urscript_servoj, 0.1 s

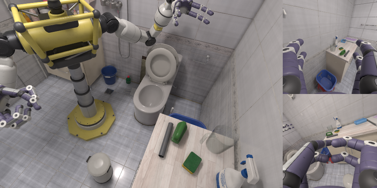R joints 11 28 21 142 -97 70 -81, 573 -280 1122, 63 77 -7, 70 -61 -37, 0, tips 1 -1 233, 29 17 177, -29 16 176, -29 -16 176. L joints -8 56 72 123 -81 72 -97, 505 735 1315, 95 -30 -7, -30 -95 1, 202, tips 29 117 235, 29 -117 234, -29 -117 234, -29 117 234. Torso joints 548. Camera 1153 -137 1701, -52 41 -75, 55 83 6
servoj([0.1861, 0.4954, 0.3581, 2.4842, -1.6873, 1.2188, -1.4116]) # right
rq_move(255) # right
set_thumb([0.001, -0.001, 0.233]) # right
set_index([0.029, 0.017, 0.177]) # right
set_middle([-0.029, 0.016, 0.176]) # right
set_ring([-0.029, -0.016, 0.176]) # right
servoj([-0.1424, 0.9734, 1.2631, 2.1403, -1.4213, 1.2589, -1.6903]) # left
rq_move(0) # left
set_thumb([0.029, 0.117, 0.235]) # left
set_index([0.029, -0.117, 0.234]) # left
set_middle([-0.029, -0.117, 0.234]) # left
set_ring([-0.029, 0.117, 0.234]) # left
set_torso([0.548])

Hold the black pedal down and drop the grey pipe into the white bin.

set_thumb([0.000, -0.002, 0.234]) # right
set_index([0.029, 0.019, 0.174]) # right
set_middle([-0.029, 0.018, 0.173]) # right
set_ring([-0.029, -0.018, 0.173]) # right
